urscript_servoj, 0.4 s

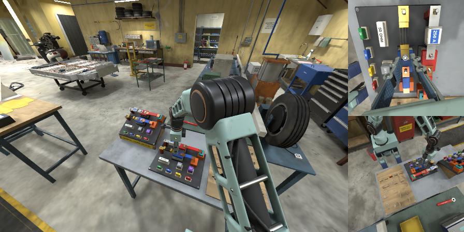R joints -42 37 -4 95 3 47 -68, 440 329 87, 0 0 -100, 97 25 0, 23. Torso joints 399. Base. Camera 1 168 691, 75 30 -59, 37 -93 0
servoj([-0.7287, 0.6521, -0.0705, 1.6652, 0.0556, 0.8259, -1.1907])
rq_move(212)
set_torso([0.399])
set_base([0.000, 0.000, 0.0000])

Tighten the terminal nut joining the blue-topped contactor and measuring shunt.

servoj([-0.6728, 0.6588, 0.0045, 1.6568, -0.0056, 0.8261, -1.4321])
rq_move(255)
set_base([0.000, 0.000, 0.0001])
